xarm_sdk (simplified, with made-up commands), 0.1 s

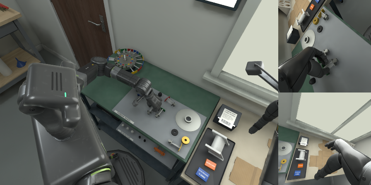R 502 -288 541, 0 0 -100, 100 0 0, 96, tips 15 -12 123, 21 106 124, 4 106 125, -13 107 122, -28 104 102. L 429 142 51, 7 32 -94, -44 86 26, 15, tips 15 -31 125, 23 -62 125, 6 -62 126, -10 -40 66, -22 -39 59. Base. Camera 101 -289 943, 29 52 -80, 87 -50 -1
right.set_servo_cartesian([501.6, -287.5, 540.8, 179.9, 0.0, 90.0])
right.set_gripper_position(850)
right.move_thumb(14.9, -12.0, 123.1)
right.move_index(21.1, 105.6, 124.2)
right.move_middle(3.9, 106.3, 125.3)
right.move_ring(-12.5, 106.7, 121.6)
right.move_little(-28.2, 104.4, 102.2)
left.set_servo_cartesian([429.3, 141.6, 51.4, 164.6, 11.5, -155.9])
left.set_gripper_position(137)
left.move_thumb(14.9, -31.2, 124.9)
left.move_index(23.3, -61.5, 125.4)
left.move_middle(6.2, -61.7, 125.6)
left.move_ring(-9.9, -40.1, 65.9)
left.move_little(-21.5, -39.2, 59.5)
base.move(0.0, 0.0, 0.0)

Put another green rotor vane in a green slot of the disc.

right.set_servo_cartesian([501.5, -287.4, 540.8, 180.0, 0.0, 90.0])
left.set_servo_cartesian([428.3, 141.2, 34.7, 164.6, 11.5, -155.9])
left.move_thumb(14.9, -31.3, 124.9)
left.move_index(23.1, -61.8, 125.4)
left.move_middle(6.1, -61.4, 125.6)
left.move_ring(-9.9, -40.1, 66.1)
left.move_little(-21.5, -39.5, 59.7)
